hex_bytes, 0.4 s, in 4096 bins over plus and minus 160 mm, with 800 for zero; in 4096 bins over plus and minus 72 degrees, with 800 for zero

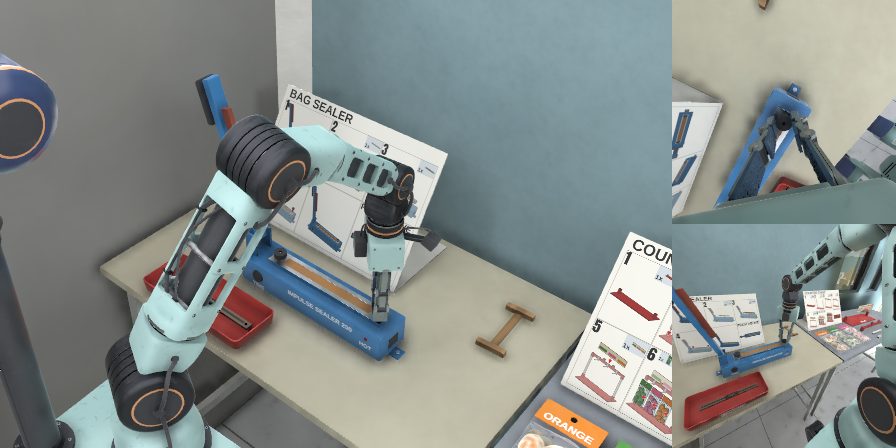R 94 1044 1083, 0 100 0, 6 0 -100, 25. Base. Camera 1143, 1 62 78, 100 -1 0

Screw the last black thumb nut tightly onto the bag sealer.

7FA7F58017FA803D93E41800800800
